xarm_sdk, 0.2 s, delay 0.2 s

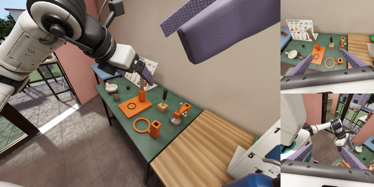R 294 19 537, -15 80 -59, 98 19 1, 128. L 472 135 373, 67 -21 -71, -31 -95 0, 128. Base. Camera 154 25 542, 77 22 -60, 28 -96 0
right.set_servo_cartesian([294.5, 19.2, 537.0, 178.6, -54.0, 102.3])
right.set_gripper_position(850)
left.set_servo_cartesian([472.3, 135.2, 372.6, -179.8, -44.5, -18.1])
left.set_gripper_position(850)
base.move(0.0, 0.0, 0.0)

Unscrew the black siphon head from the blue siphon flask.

right.set_servo_cartesian([294.3, 19.1, 537.1, 178.6, -54.0, 102.4])
left.set_servo_cartesian([471.9, 135.0, 372.7, -179.7, -44.5, -18.4])
base.move(0.0, 0.0, -13.9)
